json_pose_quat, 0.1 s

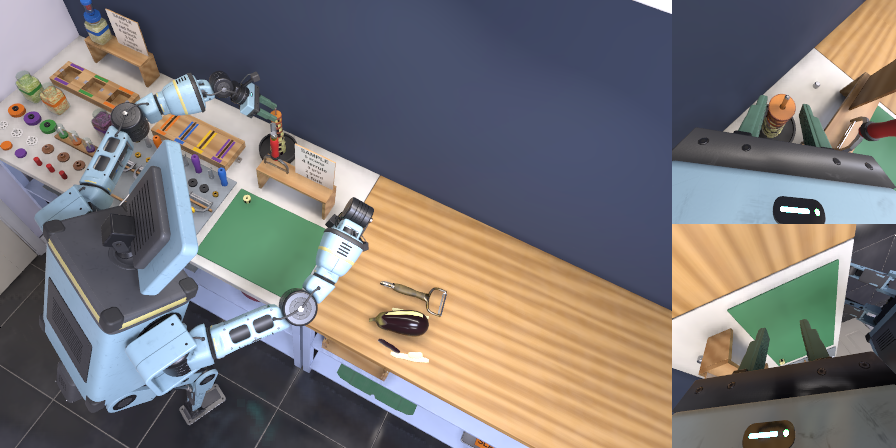R 611 -204 180, -26 26 -93, -94 -30 18, 44. L 764 292 228, 62 -45 -64, -59 -81 1, 46. Base. Camera 100 -737 1612, 35 34 -87, 77 -64 5
{"right": {"position": [0.611, -0.204, 0.180], "rotation": [0.028, -0.784, 0.592, 0.185], "gripper": 0.044}, "left": {"position": [0.764, 0.292, 0.228], "rotation": [0.134, 0.863, -0.278, 0.400], "gripper": 0.046}, "base": [0.000, 0.000, 0.000]}

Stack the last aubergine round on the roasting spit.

{"left": {"position": [0.735, 0.299, 0.240], "rotation": [0.135, 0.863, -0.278, 0.399], "gripper": 0.041}}
